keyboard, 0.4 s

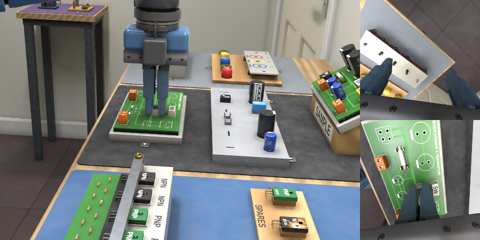R -27 264 703, 0 100 0, 100 0 -5, 9. L -63 169 1089, 0 100 0, -46 0 89, 94. Base. Camera 298, 2 38 93, 100 -4 0

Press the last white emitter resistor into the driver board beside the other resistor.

R> z15
